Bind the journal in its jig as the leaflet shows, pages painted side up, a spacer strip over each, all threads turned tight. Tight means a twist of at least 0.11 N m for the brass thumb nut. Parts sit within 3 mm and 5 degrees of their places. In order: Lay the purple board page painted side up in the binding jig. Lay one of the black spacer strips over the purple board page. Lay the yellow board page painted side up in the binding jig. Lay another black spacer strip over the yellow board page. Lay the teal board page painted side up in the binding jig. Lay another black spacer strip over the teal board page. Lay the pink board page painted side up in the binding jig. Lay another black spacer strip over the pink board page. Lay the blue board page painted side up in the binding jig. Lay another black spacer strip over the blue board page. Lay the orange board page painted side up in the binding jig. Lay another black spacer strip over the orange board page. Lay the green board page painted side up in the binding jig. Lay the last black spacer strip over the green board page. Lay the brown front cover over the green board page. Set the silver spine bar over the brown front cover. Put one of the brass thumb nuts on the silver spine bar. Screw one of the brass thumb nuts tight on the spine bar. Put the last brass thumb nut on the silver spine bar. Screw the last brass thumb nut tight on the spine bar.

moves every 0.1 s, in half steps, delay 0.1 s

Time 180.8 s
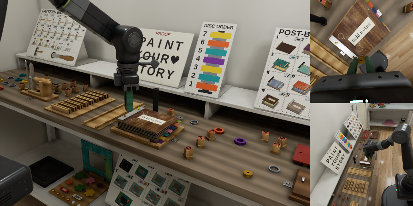C522 R481595467500600500533500406023e422474435

R461524519500468500500
R480526510502484500500
R493522503
R500512498500500500500
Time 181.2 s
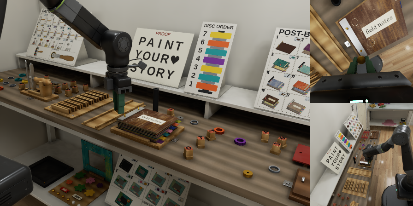C522 R475600471500600500552500414023e419474438

hold
hold
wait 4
R509500506
R520500512
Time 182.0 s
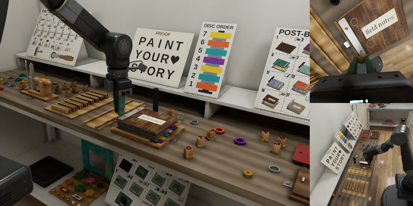C522 R475601471500600500551500414023e420475439

R520504512
R513508507
R505508503
R500508500
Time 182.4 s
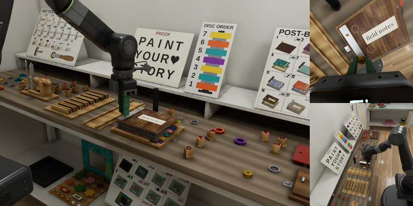C522 R479602473500600500551500414023e423477441

hold
hold
hold
R498500500500550500500
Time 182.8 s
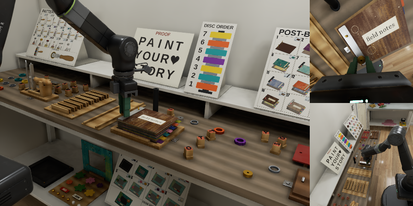C522 R479603473500600500551500414023e423477442

R498500500500600500500
R498500500502614500500
R498500498502616500500
R498500498500618500500
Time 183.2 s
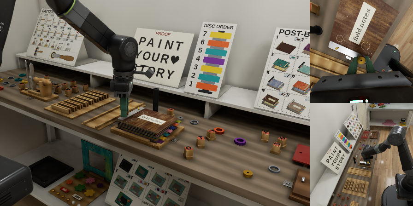C522 R479603474500600500484500401023e423477442

R498500498500618500500
R498500498500616500500
R498500498500616500500
R498500498500616500500
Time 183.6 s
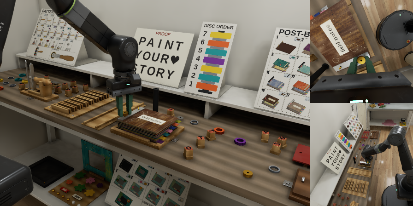C522 R479603474500600500413500451023e424477442

R498500498500618500500
R498500498500618500500
R498500498500616500500
R496500497500616500500
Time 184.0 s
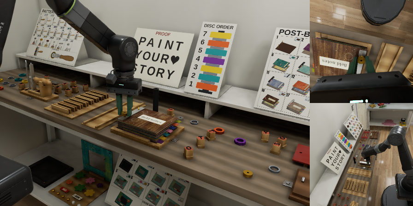C522 R479603474500600500407500538023e423477442

R496500497500618500500
R496500497500618500500
R496500499500616500500
R496500499502616500500
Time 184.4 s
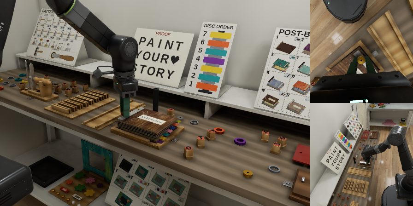C522 R479603473501600500471500596023e423477442

R496500499502616500500
R496500499500618500500
R496500499500618500500
R498500500502616500500
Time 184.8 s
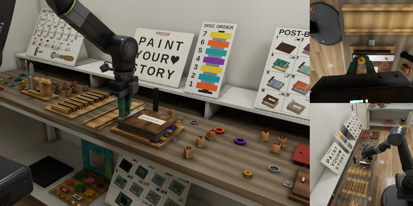C522 R479603473500600500557500582023e423478442

R498500500502616500500
R498500500500618500500
R498500500500618500500
R498500502502616500500
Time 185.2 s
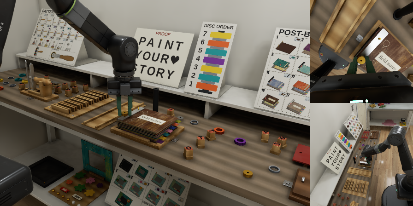C522 R479603473500600500600500507023e424478442

R498500500500608498500
R498500500500568500500
hold
hold
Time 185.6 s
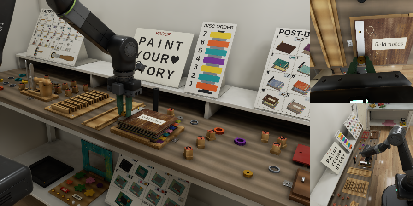C522 R479603473500600500585500447023e424478442

hold
R498500500500500500510
R498500500500500500508
hold
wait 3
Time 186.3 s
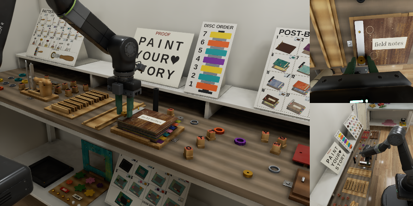C522 R479604473500600500585500447032e424478442

R498498500500474498500
R498498500500426498500
R498498500500394500500
R498498498500384500500
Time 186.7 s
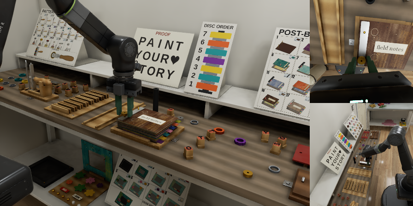C522 R479604474501600500596499471031e423478442

R498498498500384500500
R498498498500384500500
R498500500500382500500
R498500500500382500500
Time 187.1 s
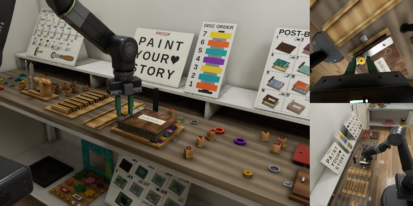C522 R479603473500600500583500556031e424478442

R498498500500384500500
R498498498500384500500
R498498498500382500500
R498498498500382500500
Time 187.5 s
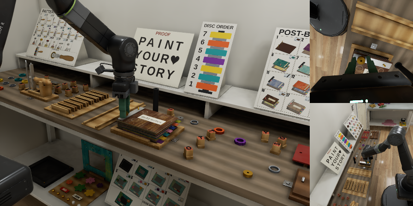C522 R479604474500600500509500600031e424478442

R498498500500384500500
R498498500500384500500
R498498500500382500500
R498498500500382498500
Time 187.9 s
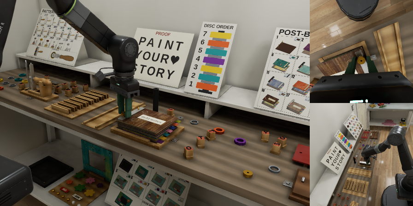C522 R479603474500600500428499569031e424478442

R498500498500384498500
R498498498500384500500
R498498500500384500500
R498498500500382498500
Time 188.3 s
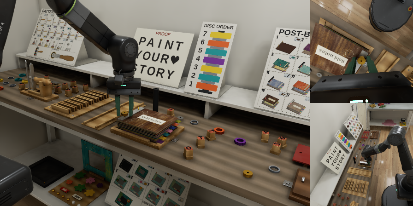C522 R479604473500600500401500486031e424478442

R498500498500382498500
R498498498500384500500
R498498500500384500500
R498498500500382500500
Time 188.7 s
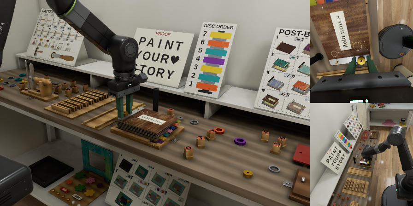C522 R479604473500600500449500414031e424478442

R496498499500382498500
R498498500500384498500
R498498498500410500469
R498500498500458500500
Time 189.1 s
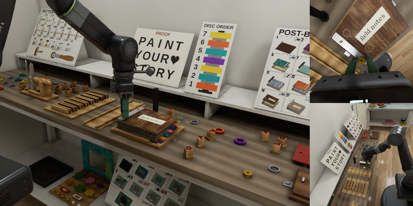C522 R479603474500600500535500406031e424478442

R498500498500490500500
hold
hold
hold
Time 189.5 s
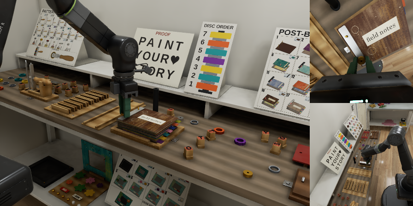C522 R479604473500600500552500415023e424478442

R498498500500528500500
R498498500500574500500
R498498500500606500500
R498498500500616500500
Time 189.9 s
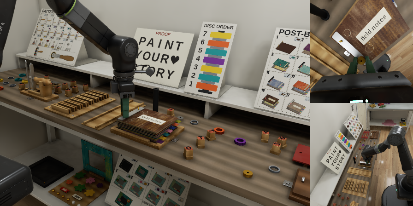C522 R479604473500600500517500402023e424478442

R498498500500616500500
R498498500500616500500
R498498500500618500500
R498498500500618500500
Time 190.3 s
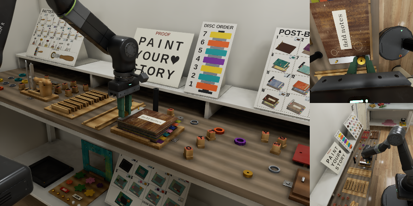C522 R479604474500600500434500425023e424478442

R498498498500616500500
R498498498500616500500
R498498498500618500500
R498498500500618500500
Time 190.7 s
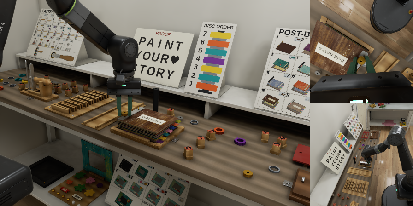C522 R479604474500600500400500504023e424478442

R498498500500616500500
R498498498500616500500
R498498498500618500500
R498498498500618500500
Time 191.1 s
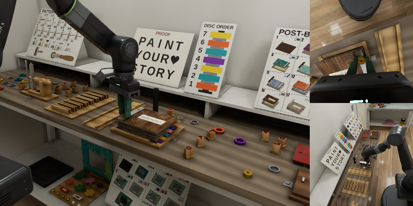C522 R479604474500600500441500581023e424478442

R498498500500618500500
R498498500500616500500
R498498498500616500500
R498498498500618500500
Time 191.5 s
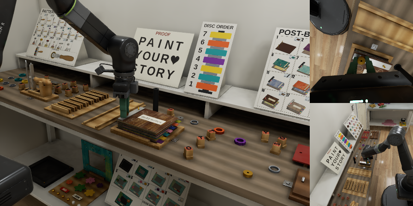C522 R479604474500600500526500597023e424478442

R498498498500618500500
R498498500500616500500
R498498500500616500500
R498498500500618500500
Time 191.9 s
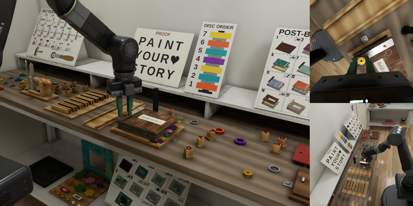C522 R479604474500600500592500540023e424478442

R498498498500618500500
R498498498500616500500
R498498498500590500500
R496498499500544500500
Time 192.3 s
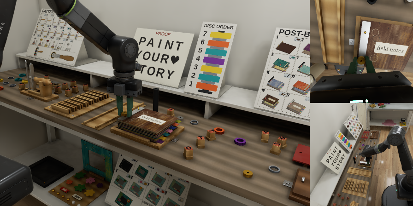C522 R479604474500600500590500456023e424478442

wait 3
R498498498
R498498498500500500510
R498498498500500500508
hold
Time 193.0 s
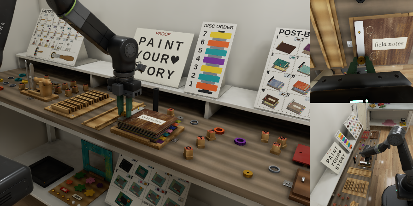C522 R479604474500600500584500447023e424478442

hold
hold
R498500500
R498500500500472500500
R498498500500426500500
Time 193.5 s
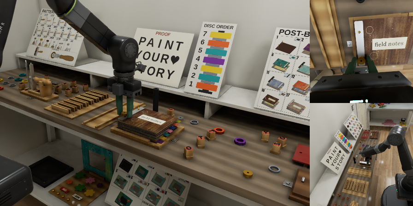C522 R479604473500600500584500447031e424478442

R498498500500394500500
R498498500500384500500
R498498500500382500500
R498498498500382500500
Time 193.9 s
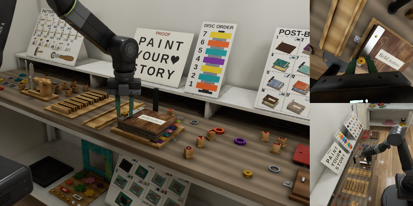C522 R479604474500600500599500514031e424478442

R498498498500384500500
R498498498502384500500
R498498500502384500500
R498498500500382500500
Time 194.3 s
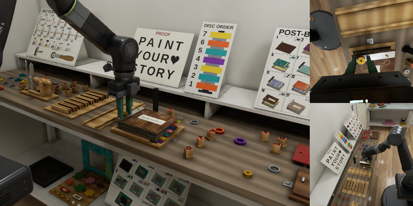C522 R479604473500600500551500586031e424478442

R496498499500382498500
R496500497500384500500
R498498498500384500500
R500498500500382500500
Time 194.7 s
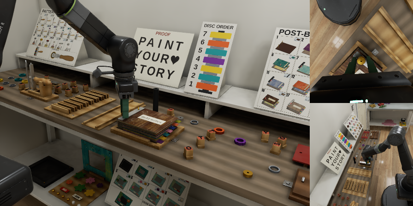C522 R479604473500600500464500593031e424478442

R498498500500382500500
R496500499500384500500
R498498498500384498500
R498498498500382498500
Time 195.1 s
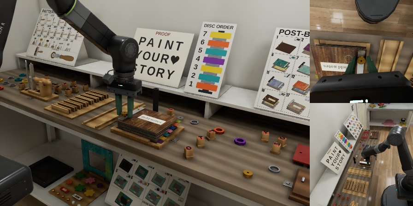C522 R479604474499600500405499530031e424478442

R498498498500382500500
R498500500500384500500
R498498500500384500500
R498498500500382500500
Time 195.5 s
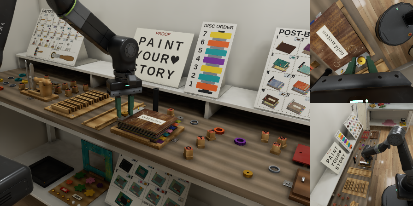C522 R479604473500600500417500445031e424478442

R498498500500382498500
R498498498500384498500
R498498498500384500500
R498498498500382500500
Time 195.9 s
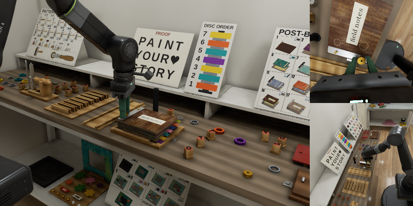C522 R479604474500600500491500400031e424478442

R498498500500410500469
R498498500500458500500
hold
hold
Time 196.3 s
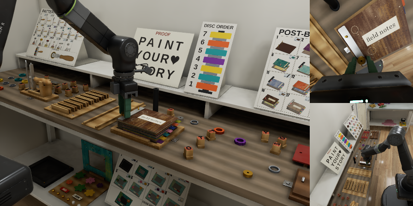C522 R479604474500600500552500415028e424478442

hold
hold
R498500498500526500500
R498500498500574500500
R498500498500606500500
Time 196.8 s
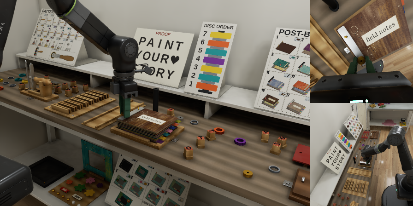C522 R479604474500600500545500411023e424478442

R498500500500616500500
R498500500500618500500
R498500500500618500500
R498500500500616500500
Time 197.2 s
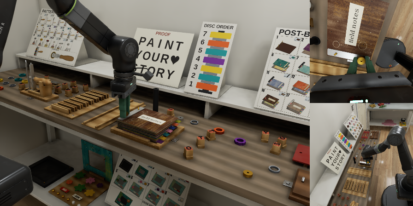C522 R479604473500600500463500407023e424478442

R498500500500616500500
R498500500500618498500
R498500500500618500500
R498500500500616500500
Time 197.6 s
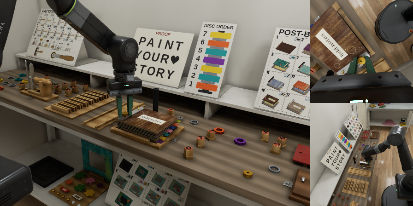C522 R479604473500600500404500471023e424478442

R498500500500616500500
R498500500500618500500
R498500500500618500500
R498500500500616500500
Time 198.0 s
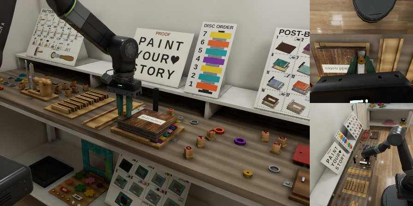C522 R479604473500600500418500557023e424478442

R498500500500618500500
R498500498500618498500
R498500498500616498500
R498500498500616500500
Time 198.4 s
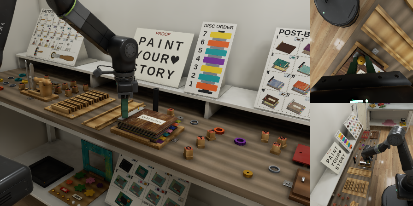C522 R479604474500600500493500600023e424478442

R498500498500618500500
R498500498500618500500
R498500498500618500500
R498500498500618500500
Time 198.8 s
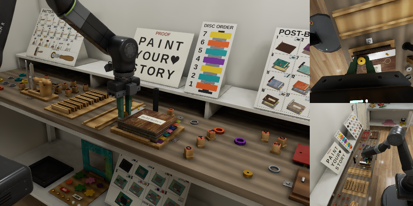C522 R479604474500600500573500568023e424478442

R498500498500616500500
R498500498500616500500
R498500498500618500500
R498500498500590500500
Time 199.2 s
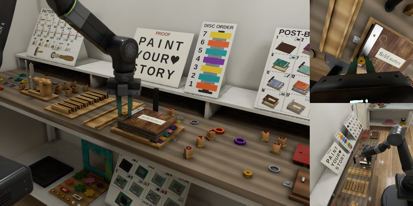C522 R479604474500600500599500485023e424478442

R498500498500542500500
hold
hold
R498500498500500500510
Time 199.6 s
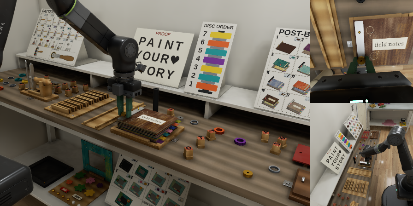C522 R479604474500600500585500447023e424478442

R498500498500500500508
hold
hold
hold
hold
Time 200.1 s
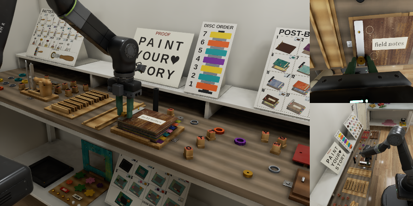C522 R479604473500600500584500446031e424478442

R498498500500492500500
R498498500500450500500
R498498500500406498500
R498498500500386498500
